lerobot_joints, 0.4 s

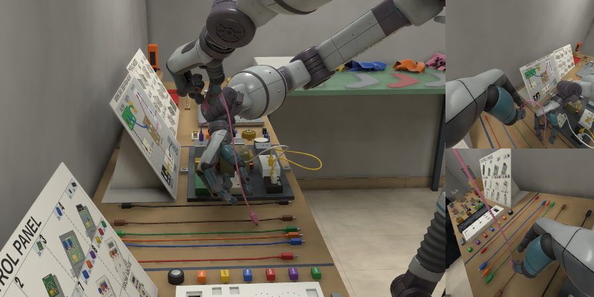R joints 52 37 -64 95 86 -53 28, 570 31 69, -55 50 -67, 81 52 -27, 11, tips 22 36 153, 23 81 155, 9 54 93. L joints 136 45 -146 109 -30 14 173, 648 123 326, -21 -45 -87, -90 44 -1, 0, tips 22 -45 153, 24 -72 155, 9 -55 82. Torso joints 559. Base. Camera 658 1147 582, -4 -94 -34, -100 5 0
{"right_j1.pos": 52.2, "right_j2.pos": 37.1, "right_j3.pos": -63.6, "right_j4.pos": 95.4, "right_j5.pos": 85.8, "right_j6.pos": -52.9, "right_j7.pos": 27.8, "right_grip.pos": 9, "right_thumb_x.pos": 21.7, "right_thumb_y.pos": 35.8, "right_thumb_z.pos": 152.9, "right_index_x.pos": 23.3, "right_index_y.pos": 80.7, "right_index_z.pos": 154.9, "right_middle_x.pos": 9.0, "right_middle_y.pos": 54.0, "right_middle_z.pos": 93.2, "left_j1.pos": 135.8, "left_j2.pos": 45.0, "left_j3.pos": -146.5, "left_j4.pos": 109.1, "left_j5.pos": -29.5, "left_j6.pos": 14.3, "left_j7.pos": 172.6, "left_grip.pos": 0, "left_thumb_x.pos": 22.0, "left_thumb_y.pos": -44.5, "left_thumb_z.pos": 153.0, "left_index_x.pos": 24.0, "left_index_y.pos": -72.3, "left_index_z.pos": 155.3, "left_middle_x.pos": 8.8, "left_middle_y.pos": -54.6, "left_middle_z.pos": 82.2, "t1.pos": 559.4, "forward.pos": 0.0, "left.pos": 0.0, "turn_left.pos": 0.0}

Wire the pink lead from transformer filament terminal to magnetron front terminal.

{"right_j1.pos": 48.4, "right_j2.pos": 35.3, "right_j3.pos": -63.3, "right_j4.pos": 93.4, "right_j5.pos": 88.3, "right_j6.pos": -50.6, "right_j7.pos": 24.6, "right_grip.pos": 10, "right_thumb_x.pos": 21.8, "right_thumb_y.pos": 35.7, "right_thumb_z.pos": 152.9, "right_index_x.pos": 23.0, "right_index_y.pos": 80.4, "right_index_z.pos": 154.9, "right_middle_x.pos": 8.9, "right_middle_y.pos": 54.0, "right_middle_z.pos": 93.3, "left_j1.pos": 135.8, "left_j2.pos": 45.0, "left_j3.pos": -146.5, "left_j4.pos": 109.1, "left_j5.pos": -29.6, "left_j6.pos": 14.3, "left_j7.pos": 172.6, "left_grip.pos": 0, "left_thumb_x.pos": 23.5, "left_thumb_y.pos": -50.8, "left_thumb_z.pos": 151.3, "left_index_x.pos": 25.0, "left_index_y.pos": -65.9, "left_index_z.pos": 153.4, "left_middle_x.pos": 8.8, "left_middle_y.pos": -54.6, "left_middle_z.pos": 82.3, "t1.pos": 559.4, "forward.pos": 0.0, "left.pos": 0.1, "turn_left.pos": 0.0}
